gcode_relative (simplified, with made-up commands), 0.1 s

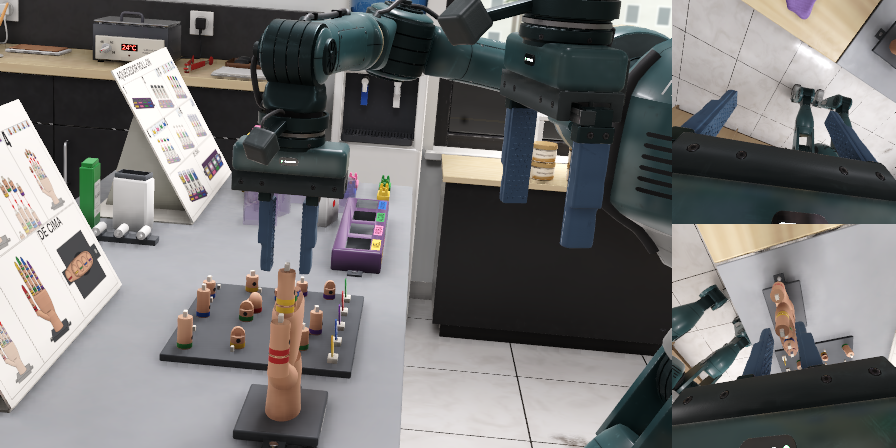R 517 34 194, 0 0 -100, 96 -28 0, 28. L 379 340 332, 0 0 -100, 0 -100 0, 110. Base. Camera 684 1033 512, -20 -94 -27, -98 19 7

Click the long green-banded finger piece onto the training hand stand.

T1 G91 G1 X6.6 Y-15.6 Z5.1
